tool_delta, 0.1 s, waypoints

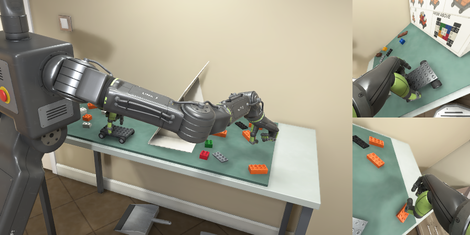R 338 589 966, 1 100 -1, 90 0 43, 11, tips 17 28 107, 18 65 107, 6 44 74, -10 40 66, -22 39 59. L -235 632 1139, 0 100 0, -36 0 -93, 52, tips 15 -1 125, 15 -92 126, 6 -44 74, -10 -40 66, -22 -40 59. Base. Camera 693, 2 45 89, 100 -4 0

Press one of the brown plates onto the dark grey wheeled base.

R500500500500501501501t500500500i500500500m500500501r500500501l500500500 L499500497500500500499t500500500i500500500m500500500r500500500l500500500
